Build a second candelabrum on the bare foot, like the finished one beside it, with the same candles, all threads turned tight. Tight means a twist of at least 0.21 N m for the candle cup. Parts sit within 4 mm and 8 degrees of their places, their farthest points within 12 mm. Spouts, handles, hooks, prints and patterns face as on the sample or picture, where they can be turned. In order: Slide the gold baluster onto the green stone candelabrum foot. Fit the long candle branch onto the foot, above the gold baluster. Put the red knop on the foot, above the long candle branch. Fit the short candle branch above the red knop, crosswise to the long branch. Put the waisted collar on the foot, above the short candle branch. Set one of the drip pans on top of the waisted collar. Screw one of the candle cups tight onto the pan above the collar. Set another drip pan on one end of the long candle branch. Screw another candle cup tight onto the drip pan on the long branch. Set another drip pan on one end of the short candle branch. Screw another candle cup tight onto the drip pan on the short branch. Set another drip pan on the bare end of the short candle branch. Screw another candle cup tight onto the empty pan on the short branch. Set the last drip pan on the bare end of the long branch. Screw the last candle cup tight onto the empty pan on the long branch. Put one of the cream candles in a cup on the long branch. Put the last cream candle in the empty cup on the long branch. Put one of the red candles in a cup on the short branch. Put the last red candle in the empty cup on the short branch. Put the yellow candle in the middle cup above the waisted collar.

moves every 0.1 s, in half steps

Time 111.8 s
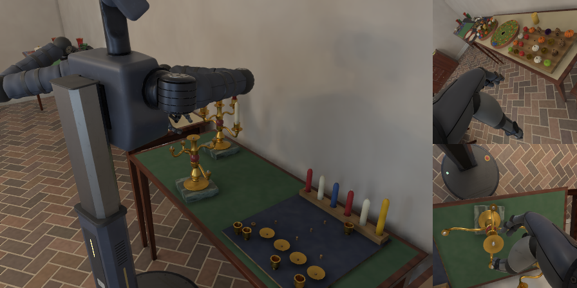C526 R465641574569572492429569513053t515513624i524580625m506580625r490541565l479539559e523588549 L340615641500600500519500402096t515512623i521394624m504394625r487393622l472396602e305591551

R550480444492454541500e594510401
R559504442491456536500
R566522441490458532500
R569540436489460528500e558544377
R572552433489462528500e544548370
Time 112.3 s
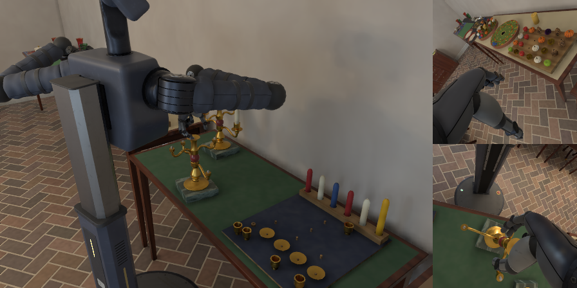C526 R480643559541591508413542475053t515513624i524580625m506580625r490541566l479539559e544595520 L340615641500600500519500402096t515512623i521394624m504394625r487393622l472396602e305592551

R575562431488462526500
R575568428487462524500
R570570425488464523500
R563572420490468519500
R558572417493470514500
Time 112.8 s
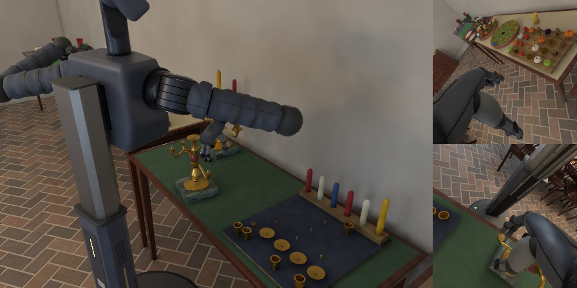C526 R499662539517598508419518444053t515513624i524580625m506580625r490541566l479539559e550602487 L340615641500600500519500402096t515512623i521394624m504394625r487393622l472396602e305592551

R552572413495470510500
R548570412498470504500
R547570410500470500500
R546572409502470499500e489486431
R544572410503470500500
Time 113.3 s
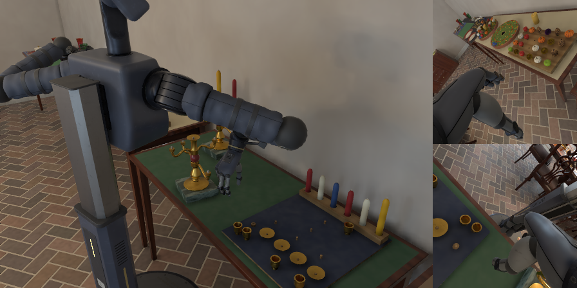C526 R512682515510599510437514424053t515513624i524580625m506580625r490541566l479539559e548601466 L340615641500600500519500402096t515512623i521394624m504394625r487393622l472396602e305592551

R541570413504472499500
R538568418504474499500
R530560433503478497500
R523550449502484499500
R514536470502490499500
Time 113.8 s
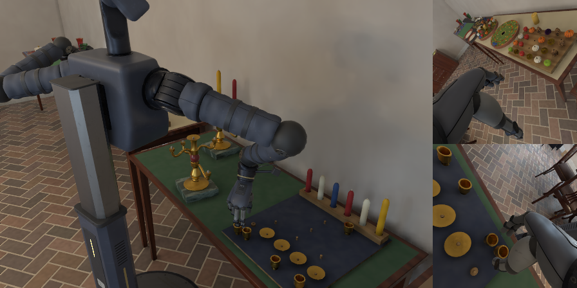C526 R521699496508599515455517412053t515513624i524580625m506580625r490541566l479539559e544600454 L340615641500600500519500402096t515512623i521394624m504394625r487393622l472396602e305592551

R508524485
R503512495500498500500
hold
hold
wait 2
R500508500t500505500i500496500m500496500
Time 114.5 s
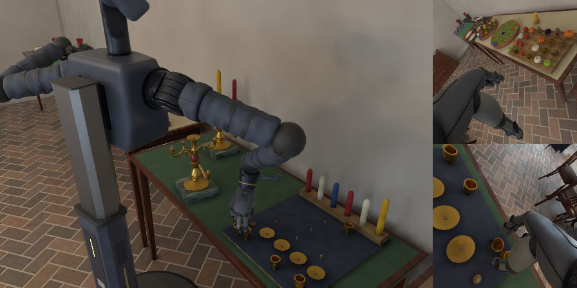C526 R522702494508599515457517411053t515513624i524580625m506580625r490541566l479539559e544600454 L340615641500600500519500402096t515512623i521394624m504394625r487393622l472396602e305592551

R500518500i500495500m500495500
R500526500t500505500i500495500
R500528500t500504500i500495500m500496500
R500526500t500504500i500495500m500496500
R500524500i500494500m500496500
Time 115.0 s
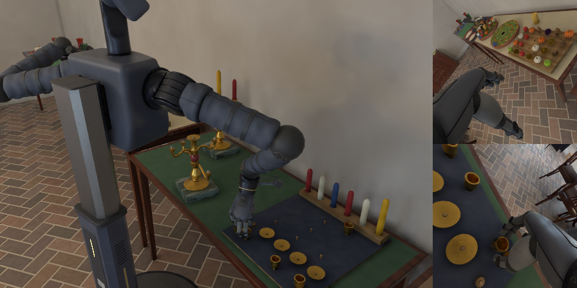C526 R522708494508599515457517411039t515519624i524573626m506574625r490541566l479539559e544604456 L340615641500600500519500402096t515512623i521394624m504394625r487393622l472396602e305592551

R500516500t500504500i500494500m500496500
R500510500t500504500i500494500m500496500
Rt500504500i500494500m500496500
Rt500504500i500501500m500496500
Rt500504500m500496500
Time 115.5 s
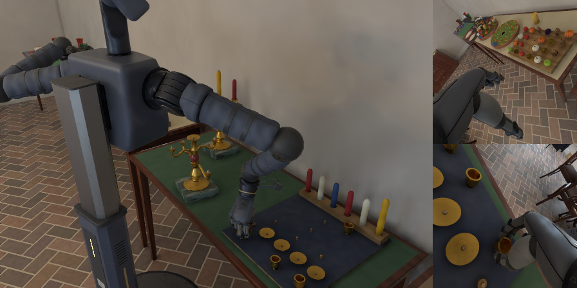C526 R522711494508599515457517411028t515524624i524566626m506568625r490541566l479539559e544605457 L340615641500600500519500402096t515512623i521394624m504394625r487393622l472396602e305592551

Rt500499500i500502500m500496500
Rt500503499i499495499m500499499
Rt500509498i499492499m500497499r500500498l500500498
R499498498t501516496i499491498m500495498r500500497
R499490498l501500497
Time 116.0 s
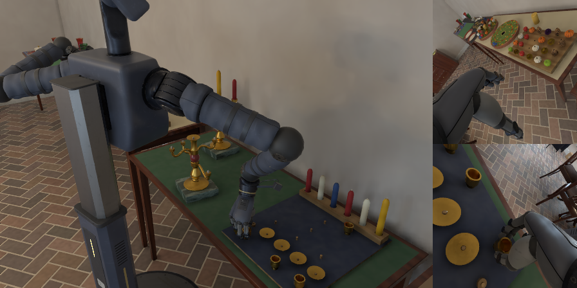C526 R522711494508599515457517411025t515525624i524565625m506567625r490541564l479539558e544605457 L340615641500600500519500402096t515512623i521394624m504394625r487393622l472396602e305592551

R500478500t501509498i499494498m500495498r500500497
R500456503r500500497l501501497
R498434507
R491412523500496503500t501511498r500500497l500500498
R483400538498494504500t501512497i499493498m499494498l500500498
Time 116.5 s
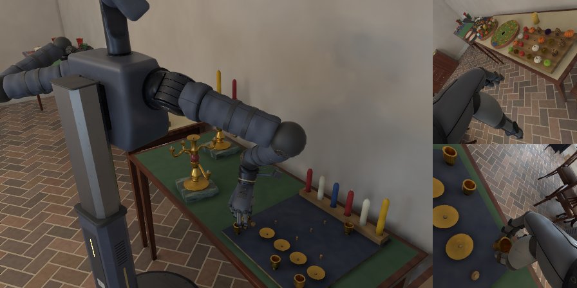C526 R521697496507599516458517411025t515525624i524564625m507567625r490541560l479540554e544599453 L340615641500600500519500402096t515512623i521394624m504394625r487393622l472396602e305592551

R477398554500492506500t502514497r500501497l500500498e513476515
R472400566498490507500l500501498
R467406578499486508500
R463412584501484510500t501513497i499492498r499501499l500501499
R459416585501482510500
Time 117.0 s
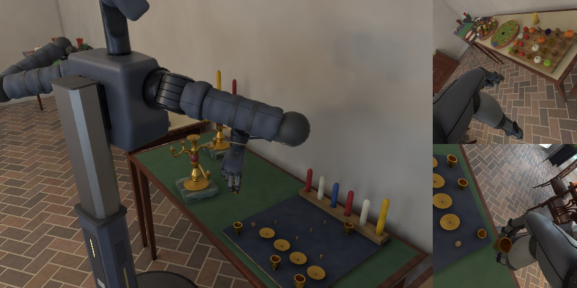C526 R513670514498599515467514407025t515526624i524564625m506567625r490542557l479541552e549596464 L340615641500600500519500402096t515512623i521394624m504394625r487393622l472396602e305592551

R458418586502478509500
R455420586505476509500r500501499l500501499
R452422586508474509500e511488606
R446426585509474508500e505482611
R444430585511478504500e499462616
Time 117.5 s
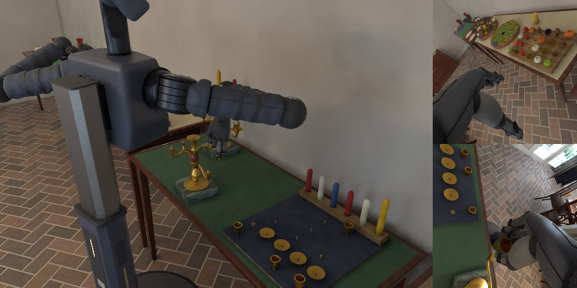C526 R500649537487597518488517402025t515526624i524564625m506567625r490543556l478542551e552595491 L340615641500600500519500402096t515512623i521394624m504394625r487393622l472396602e305592551

R440438587510480499500e490460621
R439448589509482495500e479448626
R439464589506480492500e464448628
R442480583504478489500e450444624
R445498578500474487500e441452616
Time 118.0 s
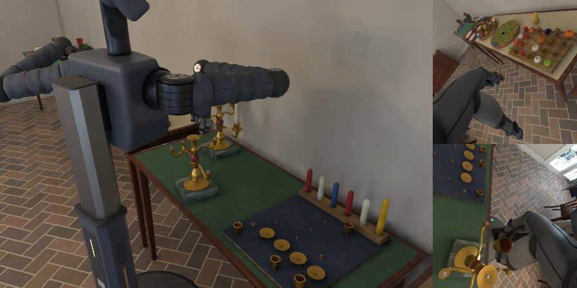C526 R483637560488597522508523403025t515526624i524564625m506567625r490543556l478542551e543581525 L340615641500600500519500402096t515512623i521394624m504394625r487393622l472396602e305592551

R452510573497470487500e433476604
R460520561495472488500e438498584
R468526546497476490500
R482526528499484493500
R492522512500492497500
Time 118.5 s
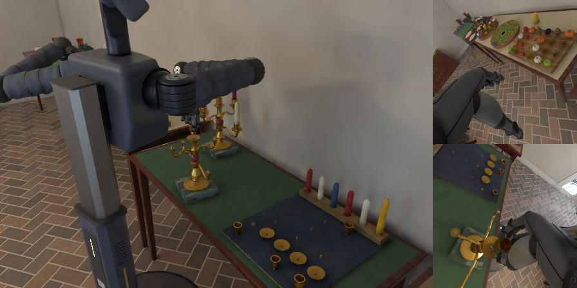C526 R473642575494598516532517407025t515526624i524564625m506567625r490543556l478542551e528580546 L340615642500600500519500402096t515512623i521394624m504394625r487393622l472396602e305592551

R498512504
R500502500
hold
hold
R502508499496500498500
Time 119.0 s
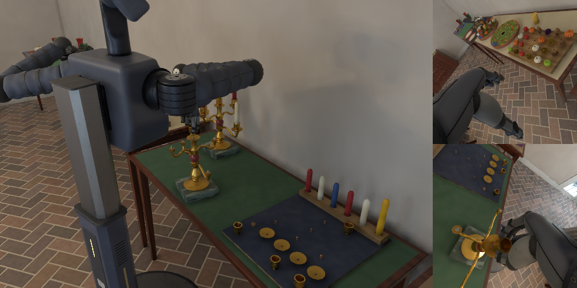C526 R473644575494598516533517407025t515526624i524564625m506567625r490543556l478542551e527581546 L340615641500600500519500402096t515512623i521394624m504394625r487393622l472396602e305592551

R502516499493500495500
R502516499
R502510499497500497500
R502508499
R500508500
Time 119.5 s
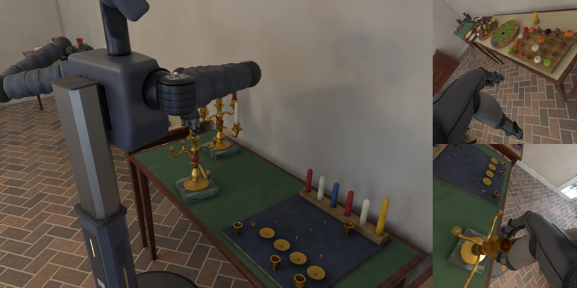C526 R473647575497599513533513407025t515526624i524564625m506567625r490543556l478542551e525583548 L340615641500600500519500402096t515512623i521394624m504394625r487393622l472396602e305592551

R500506500
hold
hold
R500502500500520500500
R499502498501544502500
R497502500501574502500e522508479
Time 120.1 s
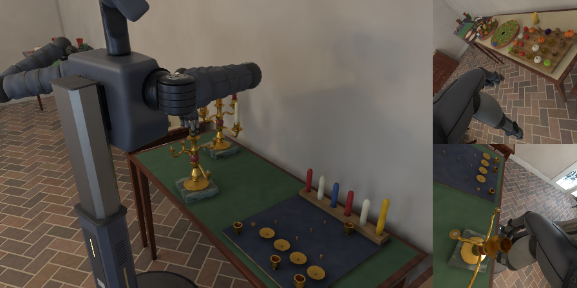C526 R473648575499599513519513403024t515526624i524564625m506566625r490543556l478542551e527584547 L340615641500600500519500402096t515512623i521394624m504394625r487393622l472396602e305592551

R497502500500600500500
R497502500500614500500
R496502501501616502500e544514447
R497502503501616502500
R497502503501616502500e545504436
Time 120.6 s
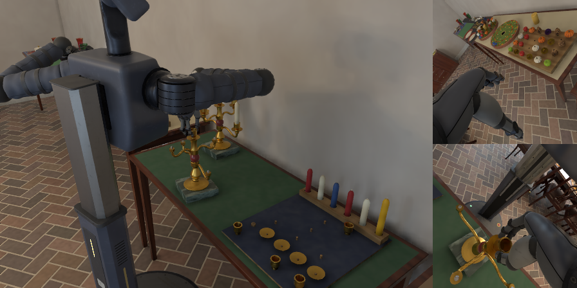C526 R473648574511599508429514431024t514526624i524564625m506567625r490543556l478542551e537587535 L340615641500600500519500402096t515512623i521394624m504394625r487393622l472396602e305592551

R498500504501614502500
R500502506501614502500
R500502506501610502500e532486442
R500500506501606502500
R501500504500600500500
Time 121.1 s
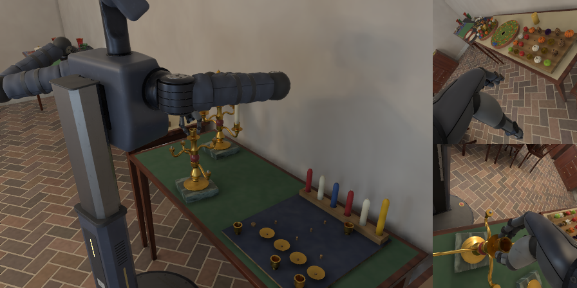C526 R472648575513599495405514526024t515526624i524564625m506566625r490543556l478542551e546584520 L340615641500600500519500402096t515512623i521394624m504394625r487393622l472396602e305592551

R501502504500594500500e514504467
R501502504500592500500e508538472
R504500505500594500500
R505502503500596500500
R504502502502602499500
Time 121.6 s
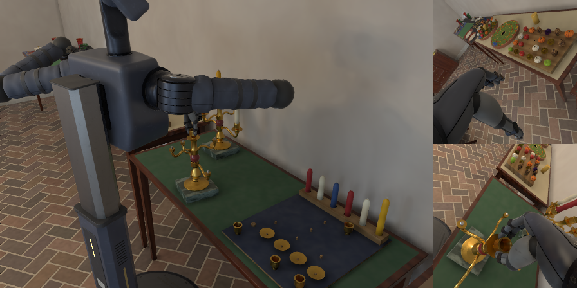C526 R472648575505599487459514590024t515526624i524564625m506566625r490543556l478542551e547590515 L340615641500600500519500402096t515512623i521394624m504394625r487393622l472396602e305591551

R504502502500606500500
R504502502500610500500
R506502500499612498500
R506502500499594498500e457534560
R503500500499568498500e470500552
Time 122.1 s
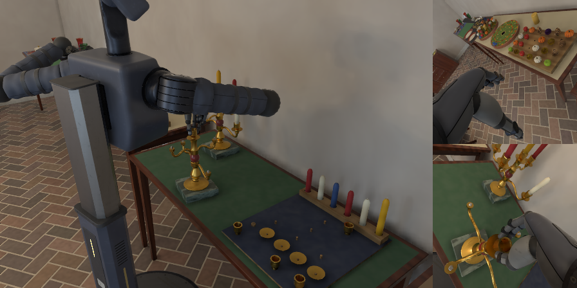C526 R473648575492599489551514585024t514526624i524564625m506566625r490543556l478542551e539602527 L340615641500600500519500402096t515512623i521394624m504394625r487393622l472396602e305591551

R503500500499538498500
R503500500500514500500e493490514
Rt503514497i498492498
hold
Rt503512498i499493498m501495499
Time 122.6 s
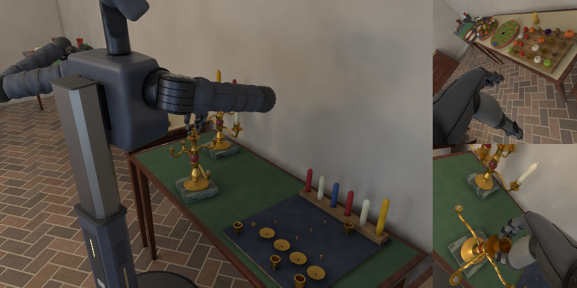C526 R473648576490599491564513575025t515525624i523564625m506566625r490543556l478542551e537600531 L340615641500600500519500402096t515512623i521394624m504394625r487393622l472396602e305592551

R502502499499498498500t501505499i500497499m500498499
R502502499500496500500t499500500i500501500m500501500
R500502500500490500500t499499500i500502500m499502500
R500502500500480500500t499497500i500503500m500504500
R500500500496446501500i500503500
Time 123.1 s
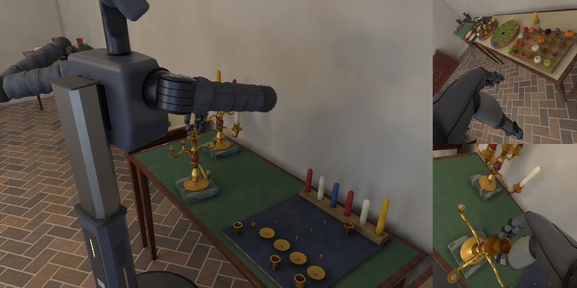C526 R473648576492599490558513580029t515523625i524566625m506568625r490543556l478542551e538599530 L340615641500600500519500402096t515512623i521394624m504394625r487393622l472396602e305592551

R497500500491406502500m500502500e541456449
R497498500490388503500t500501500i500504500r500499502l500499501
R497498500488386502500r500497503
R497498500489388499500m500501500r500498506l501498505
R496498501490390498500r500500504l501499503e507454499
